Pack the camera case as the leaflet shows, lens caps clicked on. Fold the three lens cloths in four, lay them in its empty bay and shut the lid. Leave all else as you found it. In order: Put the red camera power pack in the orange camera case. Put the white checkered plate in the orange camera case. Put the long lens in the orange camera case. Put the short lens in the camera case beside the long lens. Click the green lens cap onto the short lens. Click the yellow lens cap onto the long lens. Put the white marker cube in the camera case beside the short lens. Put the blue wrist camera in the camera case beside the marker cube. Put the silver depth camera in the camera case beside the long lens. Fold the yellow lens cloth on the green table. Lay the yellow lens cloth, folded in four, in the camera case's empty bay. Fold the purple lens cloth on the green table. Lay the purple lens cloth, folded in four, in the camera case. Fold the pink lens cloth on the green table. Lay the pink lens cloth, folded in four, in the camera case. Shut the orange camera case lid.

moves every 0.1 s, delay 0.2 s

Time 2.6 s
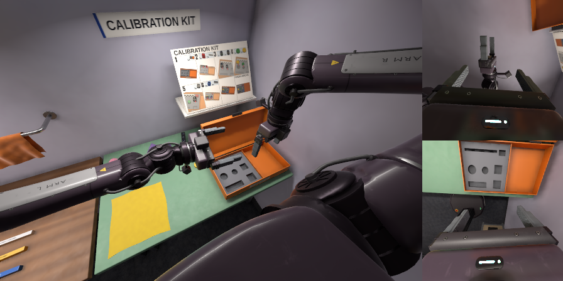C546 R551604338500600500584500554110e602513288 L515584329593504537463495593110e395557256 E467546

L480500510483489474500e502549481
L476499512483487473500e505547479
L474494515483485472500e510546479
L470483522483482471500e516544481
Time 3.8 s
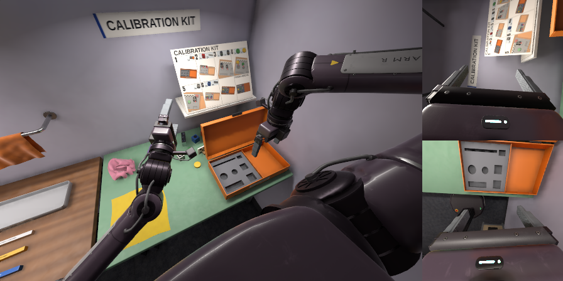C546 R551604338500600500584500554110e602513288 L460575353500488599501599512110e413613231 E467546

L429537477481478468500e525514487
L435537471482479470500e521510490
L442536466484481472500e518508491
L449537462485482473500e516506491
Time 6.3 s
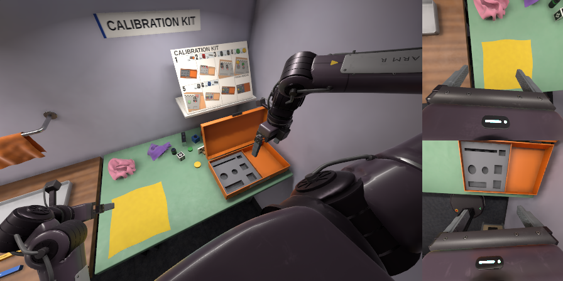C546 R551605339500600500584500554110e602513288 L395634292488590542596500527110e444628207 E467546

E580476
E585474
E567479
L499499499
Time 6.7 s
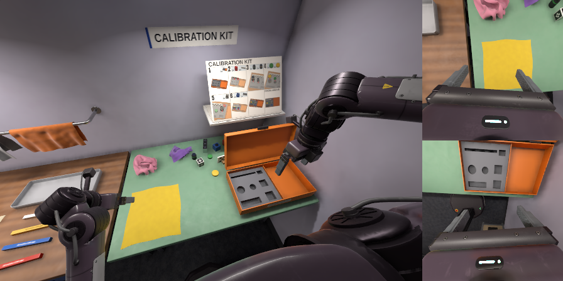C542 R575606322500600500595500532110e613515261 L412636314499590544600500503110e440629219 E481542

hold
hold
hold
R499499499
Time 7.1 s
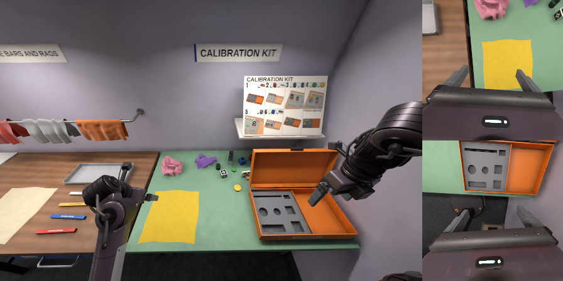C539 R591607306500600500599500515110e617516239 L428637327507590543599500485110e439631229 E491539

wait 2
B501500497
B505501489
B511501476
B518501464
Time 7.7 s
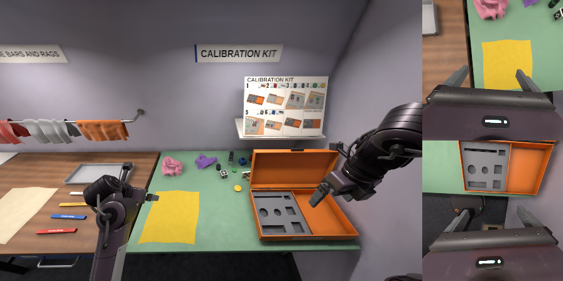C539 R591607306500600500599500515110e617516240 L429637328507590543599500485110e439631230 E491539

B523502453
B527502443
B530502436
B533501431
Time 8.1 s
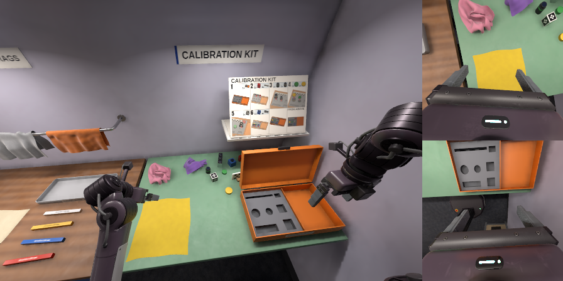C539 R591607306500600500599500515110e617516241 L429637328507590543599500485110e439631227 E491539

B534501427
B535501424
B535502425
B534502428
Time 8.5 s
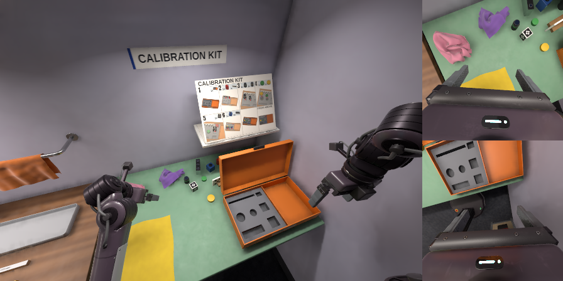C539 R591607306500600500599500514110e617516241 L429637328507590543599500485110e439631226 E491539

B532502433
B529501439
B524501448
B519501459
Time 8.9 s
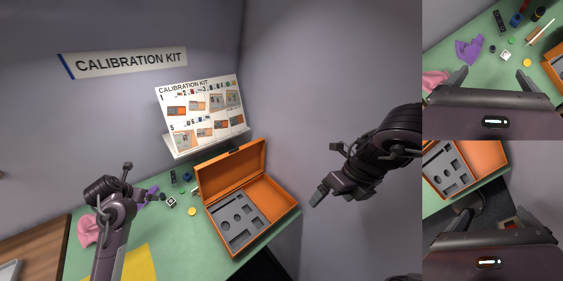C539 R591607306500600500599500514110e617516240 L429637327507590543599500485110e439631226 E491539

B514502470
B508501482
hold
hold
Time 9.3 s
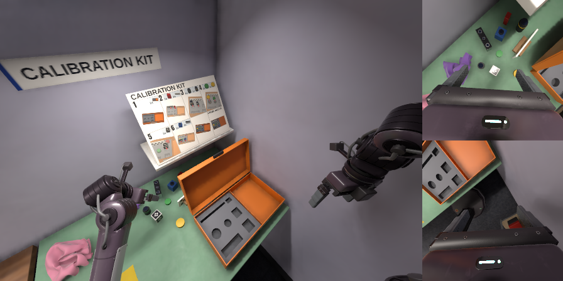C539 R591607305500600500599500514110e616516238 L429637327507590543599500485110e438631228 E491539

hold
hold
hold
hold
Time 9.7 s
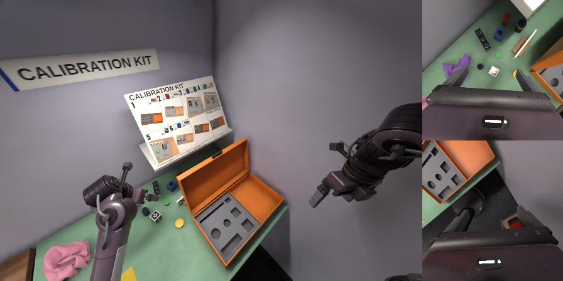C539 R591607306500600500599500514110e617516239 L429637327507590543599500485110e439631230 E491539

hold
hold
hold
L498500499
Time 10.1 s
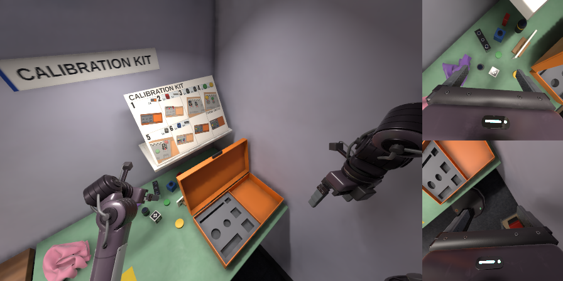C539 R591607306500600500599500514110e617516239 L429637327507590543599500485110e439631229 E491539

L494500501501499502500
L487501504502497505500e497500499
L480502507503495507500e497500497
L474501510505494509500e495500496
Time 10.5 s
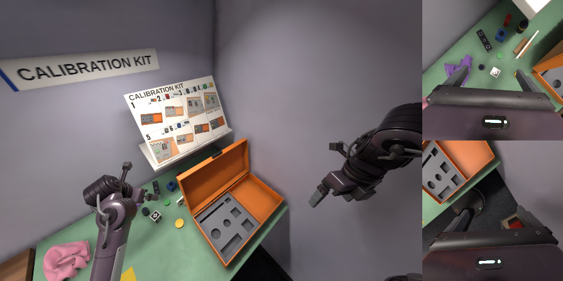C539 R591607306500600500599500514110e617516239 L427637328504590544599502486110e438631230 E491539

L469499513508494511500e492500494
L468497517510494512500e491500492
L470495520513495512500e491499490
L474494521516498510500e490499489
